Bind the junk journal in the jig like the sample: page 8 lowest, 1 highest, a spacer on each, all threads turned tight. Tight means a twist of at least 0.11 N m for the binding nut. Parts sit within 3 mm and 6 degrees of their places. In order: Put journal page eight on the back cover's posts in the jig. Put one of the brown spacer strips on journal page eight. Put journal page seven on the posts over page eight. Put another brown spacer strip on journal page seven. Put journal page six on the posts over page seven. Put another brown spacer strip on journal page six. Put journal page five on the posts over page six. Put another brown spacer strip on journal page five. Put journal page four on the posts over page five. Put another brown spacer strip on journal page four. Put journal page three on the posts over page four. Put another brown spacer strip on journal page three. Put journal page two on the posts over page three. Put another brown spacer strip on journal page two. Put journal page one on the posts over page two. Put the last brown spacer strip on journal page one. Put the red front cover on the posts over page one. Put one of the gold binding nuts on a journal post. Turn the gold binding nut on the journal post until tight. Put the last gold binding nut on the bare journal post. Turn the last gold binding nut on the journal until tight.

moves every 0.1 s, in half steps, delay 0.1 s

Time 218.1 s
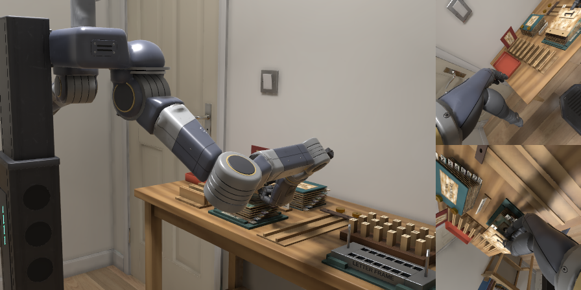C510 R534584573440508580518598504000t515541623i522555625m501552624r491535565l479540552e507554471 L433542645490599493408488463096t515512623i521394624m504394625r487393622l472396602e353534657

R500508500
R499506498499500498500e504494498
R496498500493500494500
R494492502487500490500
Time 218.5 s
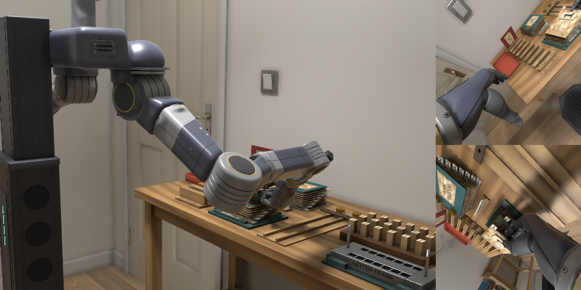C510 R534585573440509579519598503000t515541623i522555625m501552624r491535565l479540552e507554471 L433542645490599493408488463096t515512623i521394624m504394625r487393622l472396602e353534657

R496492502490500491500
hold
hold
hold
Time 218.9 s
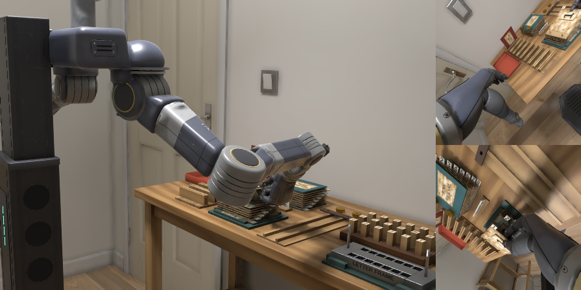C510 R533584573441517579523597497000t515541623i522555625m501552624r491535565l479540552e509551470 L433542645490599493408488463096t515512623i521394624m504394625r487393622l472396602e353534657

Rt502514494i499493497m502494496r500499501
Rt501500500i500499500m500499500r500500501
R497498499497500497500t500499500i500501500m500501500r500500499
R497498499492500492500t500498500i500502500m499502500r500501499
R497496499487500490500t500497500i500504500m499504500
R499496498484500487500t500491500i500508500m500509500r500501501l500500502
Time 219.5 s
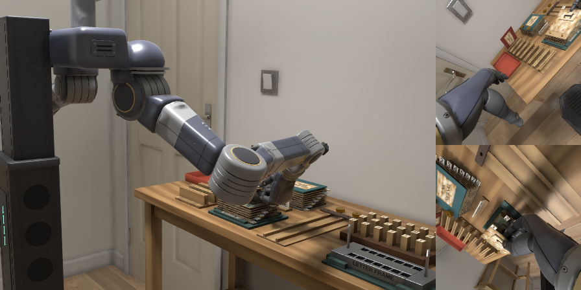C510 R533584573441522578527596493002t515539624i523557626m501554625r491535565l479540552e511548470 L433542645490599493408488463096t515512623i521394624m504394625r487393622l472396602e353534657

R502496495483500485500t500487501i500511500m501513501r500502500l500500503
R507498491484500487500i501508500m503511501r500502500l500499503
R513500484490500491500m504506500r500502500
R517500480495498493500l500500502
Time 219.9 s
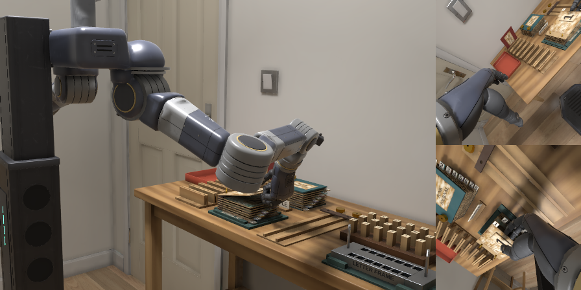C510 R535585572444537574536592482026t515527624i523569626m503567626r491538565l479540555e513543470 L433542645490599493408488463096t515512623i521394624m504394625r487393622l472396602e353534657

R523494484496492491500t500499500m503501500r500502500l500500502e509482501
R529486492496486486500e519474509
R538470503496476476500r499501501l500500502e529464522
R547458513494468466500e535456531
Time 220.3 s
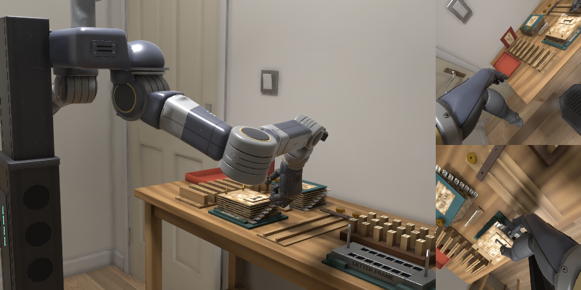C510 R541583569442544569545587482028t515525624i524569626m506569625r491540565l479539558e517537472 L433542644490599493408488463096t515512623i521394624m504394625r487393622l472396602e353534657

R550466516493464462500e535458537
R549482514493462462500l500500501e532464539
R549490514493462462500
R549494514493464462500
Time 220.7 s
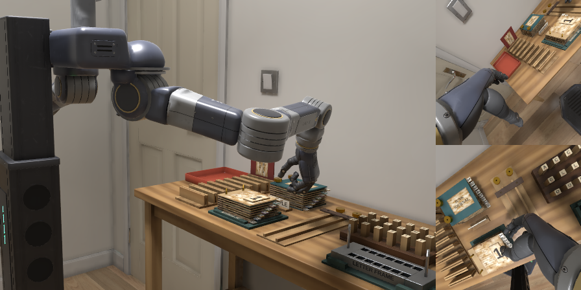C510 R551578571440562551569572493028t515525624i524569626m506569625r490540566l478540559e523531478 L433542645490599493408488463096t515512623i521394624m504394625r487393622l472396602e353534657

R549496514493464462500
R549496514492464460500
R547496515492464460500
R545496514493464462500
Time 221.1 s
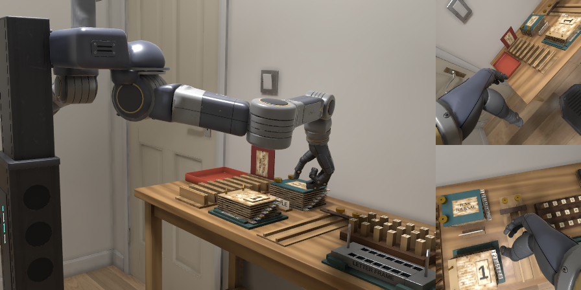C510 R564578574452583528588546514028t515525624i524569626m506569625r490540566l478539559e527526487 L433542645490599493408488463096t515512623i521394624m504394625r487393622l472396602e353534657

R545496514493464462500e508486518
R547496513493462462500e508484518
R546498511493462462500
R546500511493464462500
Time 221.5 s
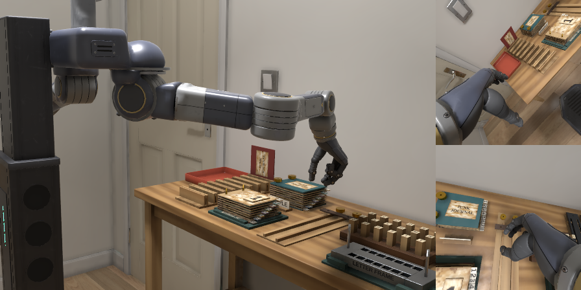C510 R574578576469594513590525535028t515525624i524569626m506569625r490540566l478539559e529523490 L433542645490599493408488463096t515512623i521394624m504394625r487393622l472396602e353534657

R542516513493466462500
R539538510493468464500
R528566505495476474500e497538508
R517580504498484486500e496540510
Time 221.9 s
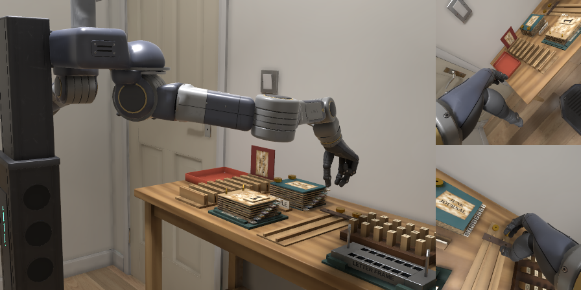C510 R586584579497600502580501560028t515525624i524569626m506569625r490540566l478539559e529528493 L433542645490599493408488463096t515512623i521394624m504394625r487393622l472396602e353534657

R507564501501492493500e497530508
R500538500e498520505
R497516497e499512503
hold
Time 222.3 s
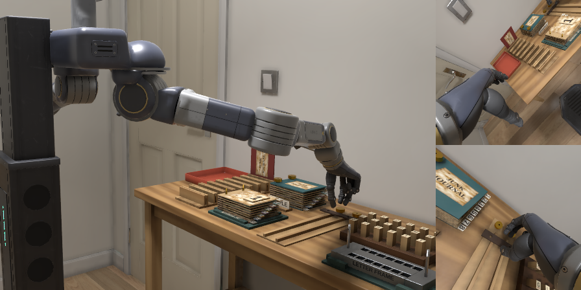C510 R588596579502600502577498564028t515525624i524569626m506569625r490540566l478539559e528533494 L433542645490599493408488463096t515512623i521394624m504394625r487393622l472396602e353534657

hold
hold
hold
R500504500
R503510501
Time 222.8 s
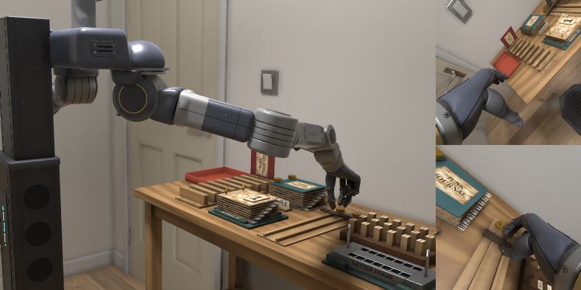C510 R588596579502600502577497564028t515525624i524569626m506569625r490540566l478539559e528533494 L433542645490599493408488463096t515512623i521394624m504394625r487393622l472396602e353534657

R503516501499502498500
R500520500
R499520498500500500500
R499516498
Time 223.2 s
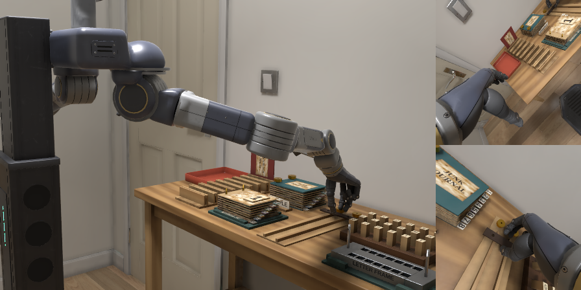C510 R588600580502600502577497563028t515525624i524569626m506569625r490540566l478539559e528535495 L433542645490599493408488463096t515512623i521394624m504394625r487393622l472396602e353534657

R497512499
R497508497
R497504497
R497502497
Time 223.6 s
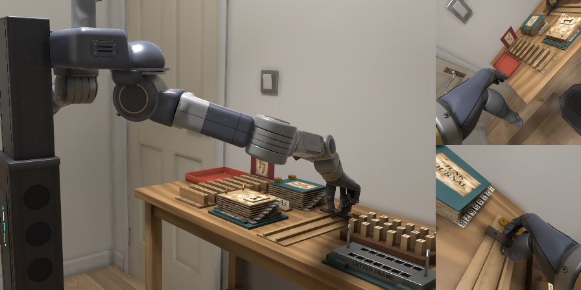C510 R588603580502600502577497564028t515525624i524569626m506569625r490540566l478539559e528537495 L433542645490599493408488463096t515512623i521394624m504394625r487393622l472396602e353534657

hold
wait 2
Rt500505500i500494500m500495500
hold
Rt500505500i500493500m500495500
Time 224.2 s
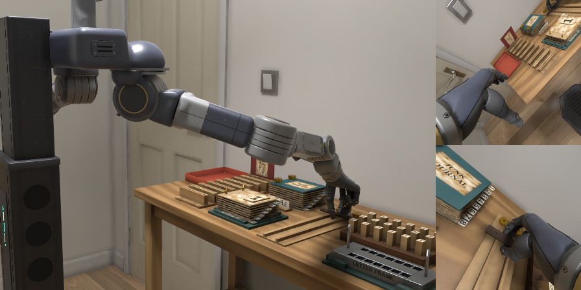C510 R588603579502600502577497564023t515528624i524566626m506566626r490540566l478539559e528537495 L433542645490599493408488463096t515512623i521394624m504394625r487393622l472396602e353534657

Rt500502500i500493500m500495500
Rt500502499i500498499m500499499
Rt500508498i499497498m500498498r500501499l501500499
Rt501514496i499496498m500496498r500500497l501500497
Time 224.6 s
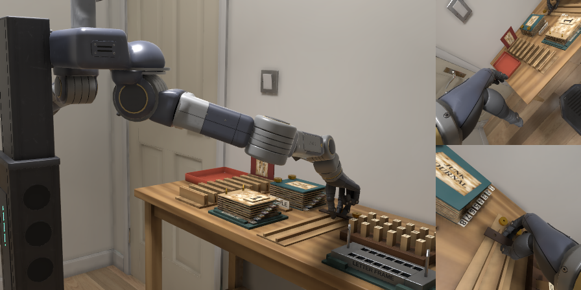C510 R588603579502600502577497564019t515528625i524561626m506563626r490540566l478539559e528537495 L433542645490599493408488463096t515512623i521394624m504394625r487393622l472396602e353534657

Rt501514496i499494498m500495498
R497492499i499493498m499494498r500500497l501500497
R497482499r500500497
R496454500500498500500r500500497l500500498
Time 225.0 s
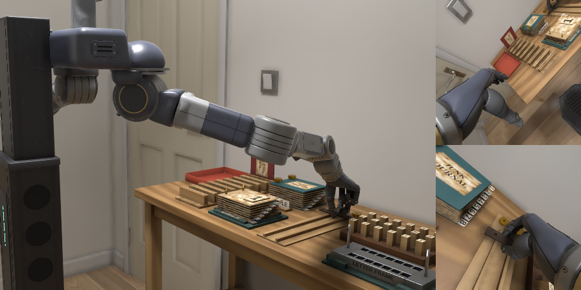C510 R588603579502600502577497564018t515530624i524562625m506563625r490540563l479540556e528537495 L433542645490599493408488463096t515512623i521394624m504394625r487393622l472396602e353534657

R487418501500494500500t502512497m500494498r500500497l500500498e505460485
R467406505500482500500e504452479
R442416512500464500500r500501497l500501498e500460474
R423440517500452500500
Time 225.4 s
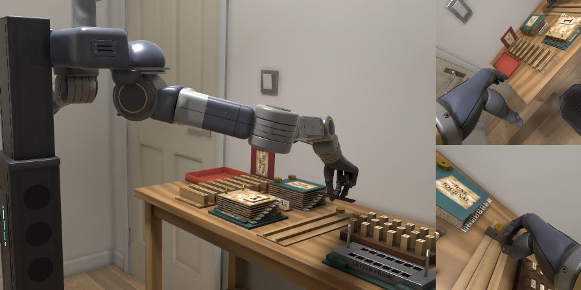C510 R583586580502600502570497571018t515530624i524562625m506563625r490539559l479540553e528528490 L433542645490599493408488463096t515512623i521394624m504394625r487393622l472396602e353534657

R413470520500448500500
R411492520501446502500r500501499l500501499
R411500520499444503500
R411500520501444502500e496518502
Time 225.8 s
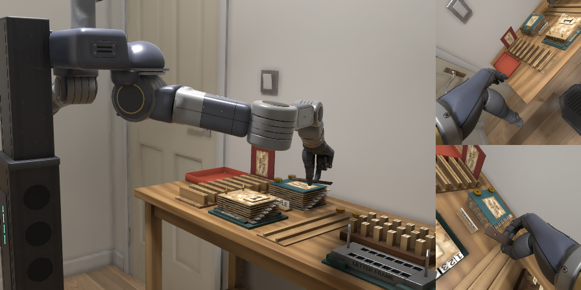C510 R564580585501600502537497593018t516530624i524562625m506563625r490541557l478541552e527530486 L433542645490599493408488463096t515512623i521394624m504394625r487393622l472396602e353534657

R410500518500446500500r500501499e499516509
R410498518500446500500e502516514
R409500521501444502500e504514520
R411500520501446502500t501513496r499502499l500500499
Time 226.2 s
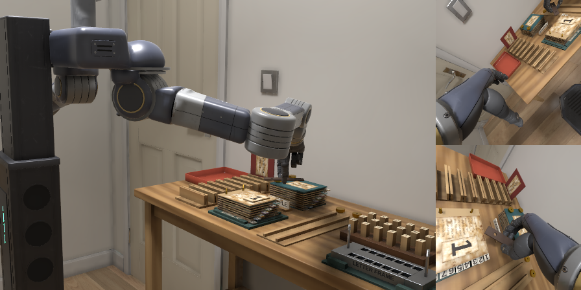C510 R547580589500600502500498600018t516530624i524562625m506563625r490542556l478542551e526532488 L433542645490599493408488463096t515512623i521394624m504394625r487393622l472396602e353534657

R413500520500446500500
R413500520500446500500
R411498520500446500500e510506544
R420500516500452500500e510502544
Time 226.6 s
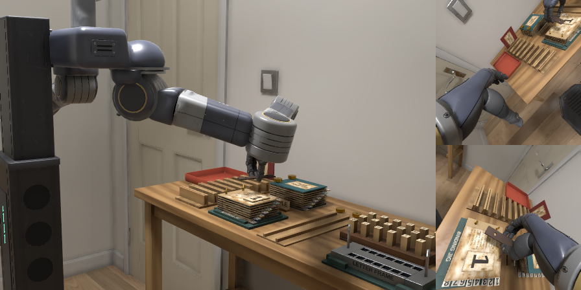C510 R527580594499600503459497591017t516530624i524562625m506563625r489543556l478542551e528535494 L433542645490599493408488463096t515512623i521394624m504394625r487393622l472396602e353534657

R437504511500462500500e507504536
R459508506501476502500
R481508501499488503500
R497508499
